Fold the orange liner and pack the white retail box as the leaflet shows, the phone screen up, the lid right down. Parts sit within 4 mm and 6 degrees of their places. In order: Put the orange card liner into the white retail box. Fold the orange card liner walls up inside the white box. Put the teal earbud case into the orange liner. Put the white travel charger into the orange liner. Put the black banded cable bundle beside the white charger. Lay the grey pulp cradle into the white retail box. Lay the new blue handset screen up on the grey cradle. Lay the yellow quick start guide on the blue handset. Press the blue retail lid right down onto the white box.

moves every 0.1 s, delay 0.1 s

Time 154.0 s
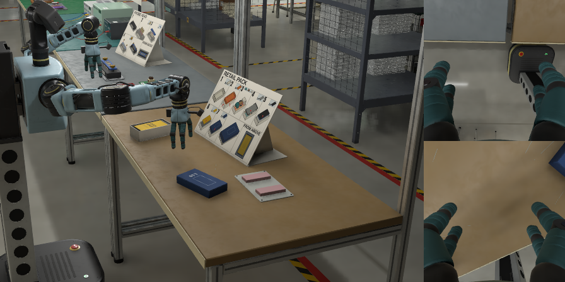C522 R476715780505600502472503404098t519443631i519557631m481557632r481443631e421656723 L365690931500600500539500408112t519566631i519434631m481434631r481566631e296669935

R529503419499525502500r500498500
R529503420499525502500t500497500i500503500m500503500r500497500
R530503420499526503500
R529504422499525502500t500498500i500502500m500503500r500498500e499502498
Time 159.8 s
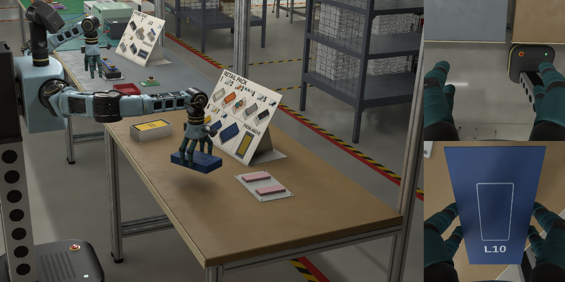C522 R486715751502600498442500418086t519450631i519552631m481552632r481450631e417659717 L365690930500600500539500408112t519566631i519434631m481434631r481566631e297669935

R461497580498473500500e510490515
R460499581499473500500e514489521
R459500581499474500500e517487527
R459500581499474500500e519488532
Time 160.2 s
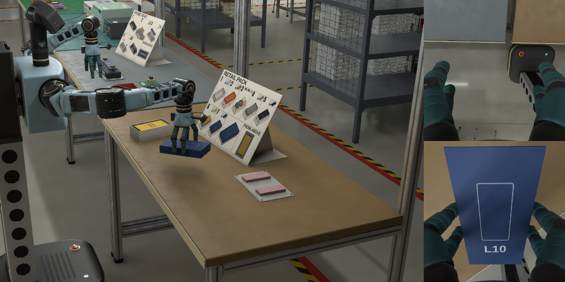C522 R475714776503600496467498406086t519450631i519552631m481552632r481450631e420656722 L365690930500600500539500408112t519566631i519434631m481434631r481566631e297669935

R459500581499474500500e521488539
R460500581499473500500e521488545
R460500581499473500500e520489550
R459500580499473500500e519491556
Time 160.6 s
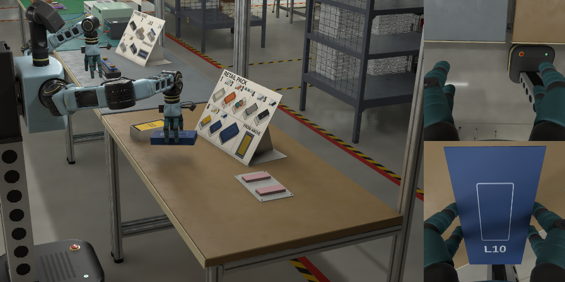C522 R464714798505600495491496400086t519450631i519552631m481552632r481450631e425653731 L365690931500600500539500408112t519566631i519434631m481434631r481566631e296668935

R459501580499474500500e516492561
R459500581499474500500e513494566
R459501581499474500500e508494570
R459500581499474500500
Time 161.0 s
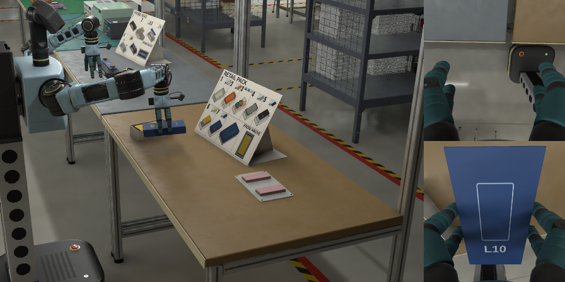C522 R451714826507600494522493403086t519450631i519552631m481552632r481450631e431650754 L365690931500600500539500408112t519566631i519434631m481434631r481566631e297669935

R460500580499473499500
R460501577500474499500
R465505566500478499500
R472508552500483500500
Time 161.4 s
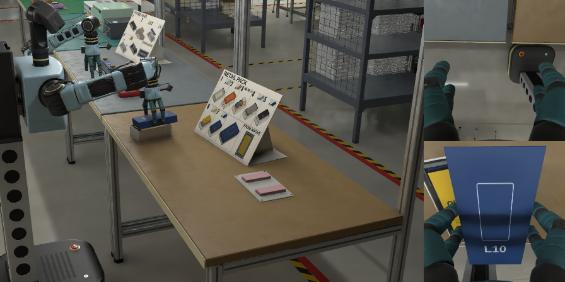C522 R440714850509599494547491412086t519450631i519552631m481552632r481450631e430650777 L365690931500600500539500408112t519566631i519434631m481434631r481566631e297669935

R482507533501489500500
R490504517501494500500e495503518
Re497499507
hold
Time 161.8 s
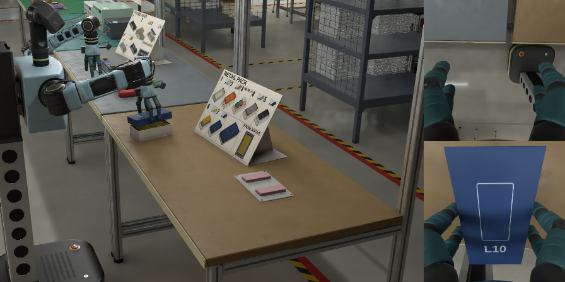C522 R436716858509599495555491417086t519450631i519552631m481552632r481450631e428652784 L365690931500600500539500408112t519566631i519434631m481434631r481566631e297668935

hold
hold
R499500499
R500502499
R500504499
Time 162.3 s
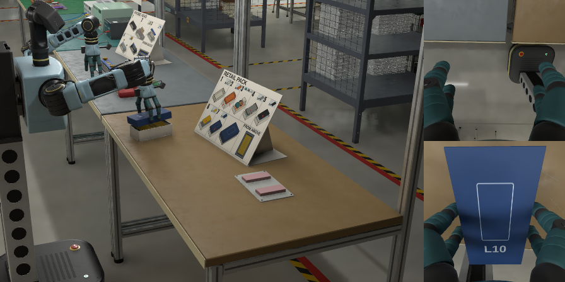C522 R436716858509599495555491417086t519450631i519552631m481552632r481450631e428651785 L365690931500600500539500408112t519566631i519434631m481434631r481566631e297669935

R500506499501499500500
R500507499
R500508499
R500506499500500500500
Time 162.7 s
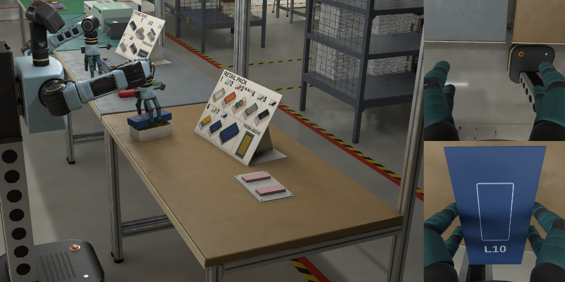C522 R436718858509599496556491418086t519450631i519552631m481552632r481450631e428652785 L365690931500600500539500408112t519566631i519434631m481434631r481566631e297669935

R501504499
hold
R502500500
R502500500500500501500
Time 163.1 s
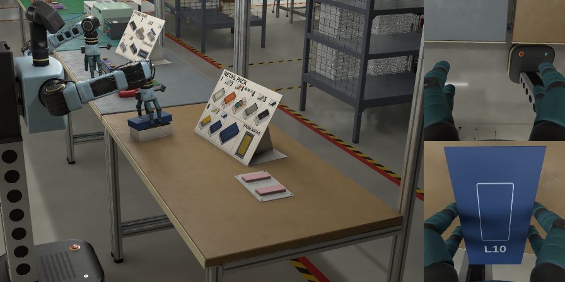C522 R436720859509599496556491418086t519450631i519552631m481552632r481450631e428653785 L365690931500600500539500408112t519566631i519434631m481434631r481566631e297669935

R501501500499500502500
R501502500498500503500
R501502500498500503500
R502502500498500503500
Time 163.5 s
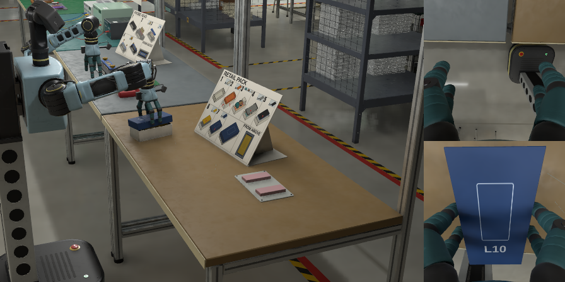C522 R436720859507600494556491418086t519450631i519552631m481552632r481450631e428654786 L365690931500600500539500408112t519566631i519434631m481434631r481566631e297669935

R501501499
R501500498
R501500497
R501500496501500501500
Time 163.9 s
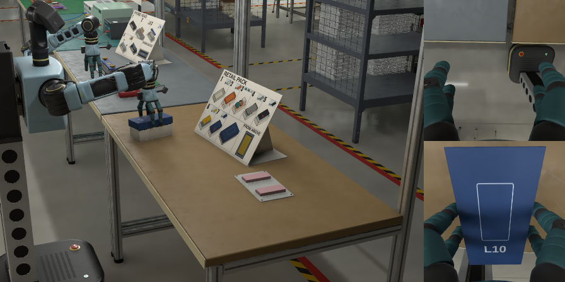C522 R437721859505600493556491418086t519450631i519552631m481552632r481450631e428655787 L365690931500600500539500408112t519566631i519434631m481434631r481566631e297669935

R502500496503500502500
R501501496505500503500
R501502496506500504500
R501502497506500504500
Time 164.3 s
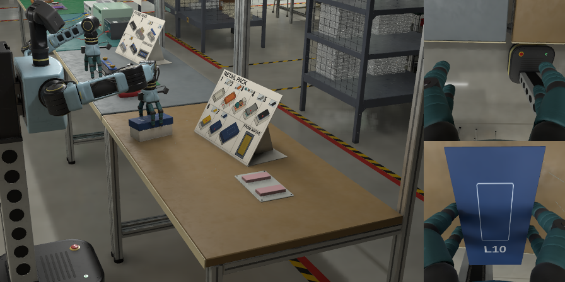C522 R437721858503600496556495418086t519450631i519552631m481552632r481450631e429655785 L365690931500600500539500408112t519566631i519434631m481434631r481566631e297669935

R500503498
R500504499
R500506499
R500507499
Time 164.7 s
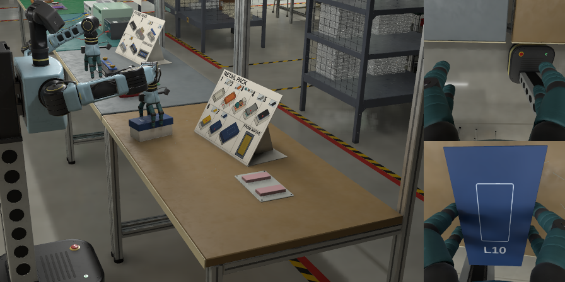C522 R437722858500600500557500418086t519450631i519552631m481552632r481450631e430657782 L365690931500600500539500408112t519566631i519434631m481434631r481566631e297669935

R500507499
R500508499
R500508498
R499507498
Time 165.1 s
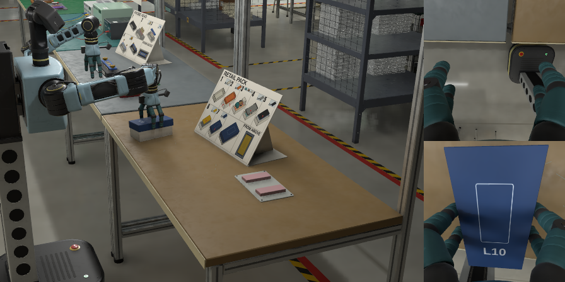C522 R438724858500600500557500418086t519450631i519552631m481552632r481450631e430658782 L365690931500600500539500408112t519566631i519434631m481434631r481566631e297669935

R499506499
R499506499
R499506499
R499506499
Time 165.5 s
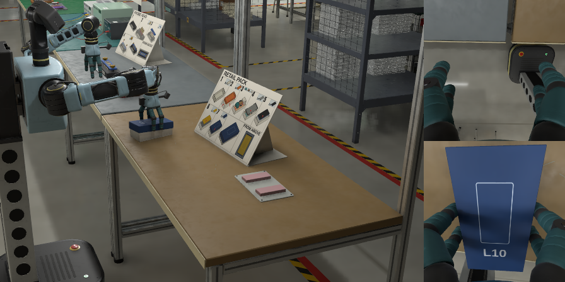C522 R438726858499600500557500418086t519450631i519552631m481553632r481450631e430659782 L365690931500600500539500408112t519566631i519434631m481434631r481566631e297669935

R499507499
R500506499
hold
hold
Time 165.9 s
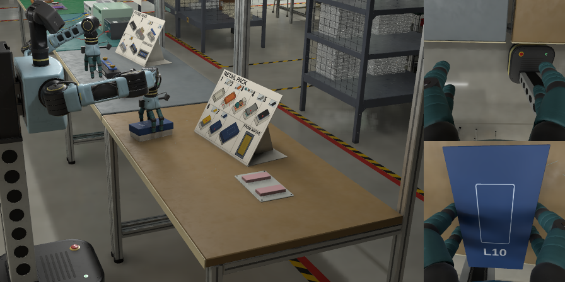C522 R438728858500600500557500418087t519450631i519553631m481553632r481450631e431660782 L365690931500600500539500408112t519566631i519434631m481434631r481566631e297669935

hold
Ri500494501m500495501r500504501
Rt500501500i500498500m500498500r500502500
Rt500499500i500501500m500501500r500499500
Rt500497500i500503500m500503500r500497500
R499500499t500495500i500505500m500505500r500495500
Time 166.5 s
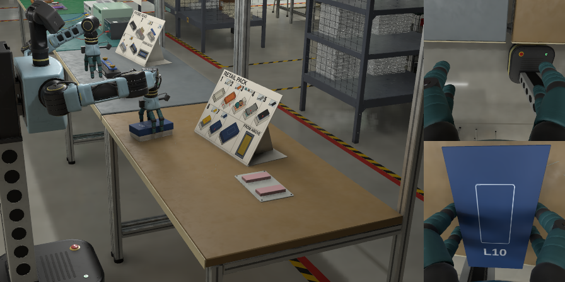C522 R438728858500600500557500418089t519449631i519554631m481554631r481449631e431660782 L365690931500600500539500408112t519566631i519434631m481434631r481566631e297669935

Rt500492500i500506500m500506500r500493500
Rt500494500i500502500m500502500r500495500
Rt500497500
hold
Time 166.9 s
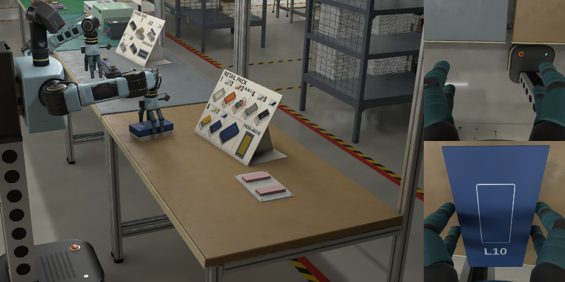C522 R437729858500600500557500418101t519441631i519558631m481558631r481442631e431660782 L365690931500600500539500408112t519566631i519434631m481434631r481566631e297669935

hold
hold
hold
R500499498
R500499497
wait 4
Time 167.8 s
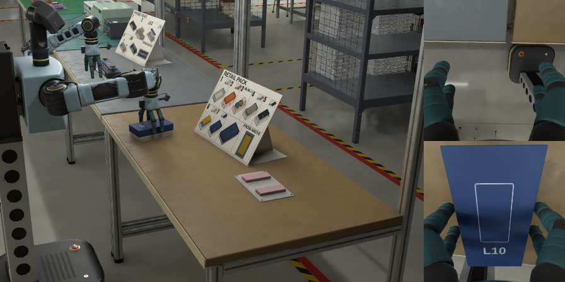C522 R438728857500600500557500418101t519441631i519558631m481558631r481442631e431660782 L365690931500600500539500408112t519566631i519434631m481434631r481566631e297669935

R499486499i500501500m500501500r500499500e498490501
R499471498t500499500i500502500m500502500r500498500
R497457495
R493449491
R487448482
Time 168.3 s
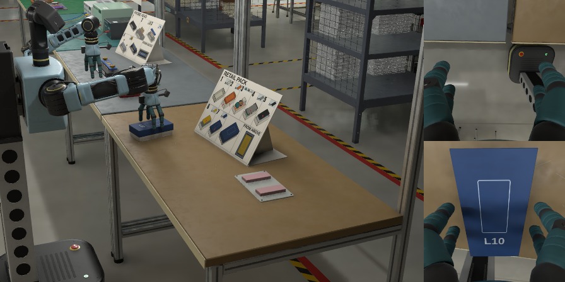C522 R437720857500600500557500418104t519440631i519560631m481560631r481440631e430654780 L365690931500600500539500408112t519566631i519434631m481434631r481566631e297669935

R482450476
R481457473
R482465476
R488477483
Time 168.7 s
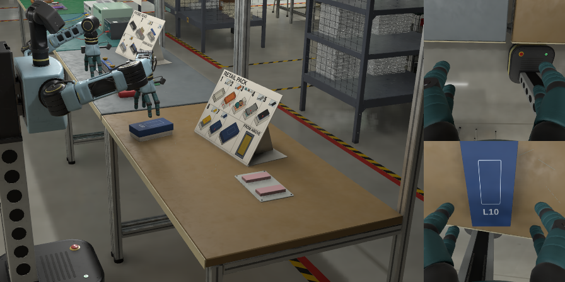C522 R433707852500600501557501418104t519440631i519560631m481560631r481440631e430649774 L365690931500600500539500408112t519566631i519434631m481434631r481566631e297669935

hold
hold
hold
hold
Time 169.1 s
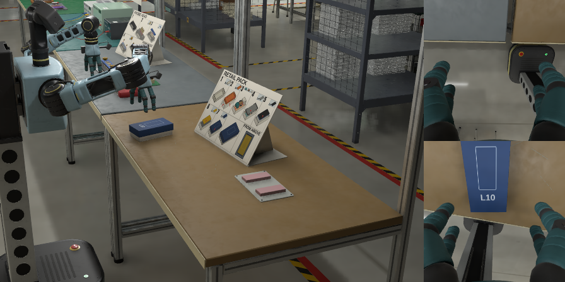C522 R430701848500600500557500418104t519440631i519560631m481560631r481440631e430646771 L365690931500600500539500408112t519566631i519434631m481434631r481566631e297669935

hold
hold
hold
hold
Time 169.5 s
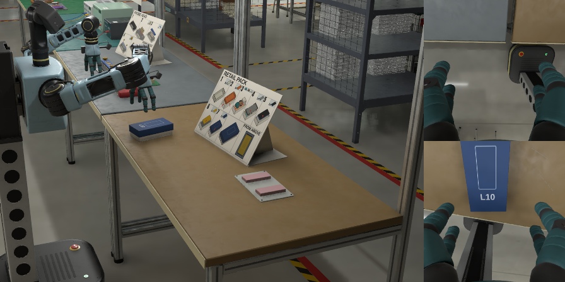C522 R430701848500600500557500418104t519440631i519560631m481560631r481440631e430646771 L365690931500600500539500408112t519566631i519434631m481434631r481566631e297669935

hold
hold
hold
hold
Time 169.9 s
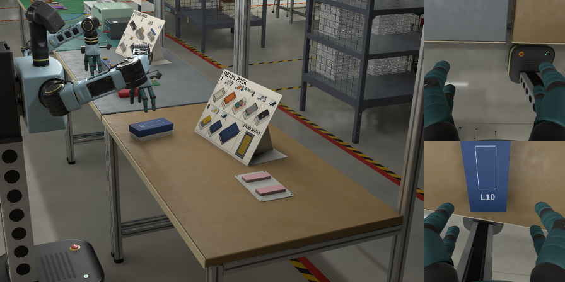C522 R430701848500600500557500418104t519440631i519560631m481560631r481440631e430646771 L365690931500600500539500408112t519566631i519434631m481434631r481566631e297669935

done
